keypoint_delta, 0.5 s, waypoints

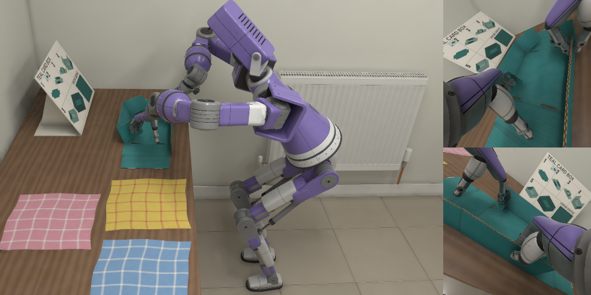R -161 993 1786, -1 100 0, -100 -1 -6, 0, tips 15 36 124, 21 47 124, 2 48 124, -13 48 122. L -243 995 1628, 0 100 0, 75 0 -66, 96, tips 16 13 123, 21 -109 123, 4 -106 125, -12 -107 122. Base. Camera 1051, 3 54 84, 100 -6 0

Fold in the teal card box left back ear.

R499505501503499499503500499t505529487i498482490m503490494r500498500 L497500506499500500499500501t500500500i500501500m500500500r500500500 B500500500
